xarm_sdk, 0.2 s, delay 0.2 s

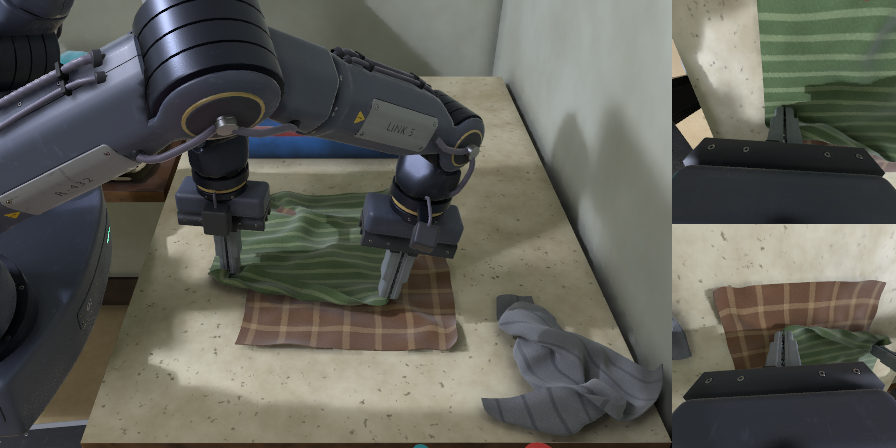R 539 -74 42, -20 2 -98, -98 8 20, 2. L 339 26 18, -1 0 -100, 97 -23 -1, 2. Base. Camera 398 -712 611, 9 80 -59, 99 -11 0
right.set_servo_cartesian([538.9, -73.8, 41.7, 168.5, 0.4, -95.0])
right.set_gripper_position(15)
left.set_servo_cartesian([338.6, 26.1, 18.4, -179.5, 0.0, 76.6])
left.set_gripper_position(13)
base.move(0.0, 0.0, 0.0)

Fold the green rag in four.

right.set_servo_cartesian([538.9, -73.8, 41.6, 168.5, 0.4, -95.1])
right.set_gripper_position(23)
left.set_servo_cartesian([338.6, 26.0, 17.9, -179.5, 0.0, 76.6])
left.set_gripper_position(0)
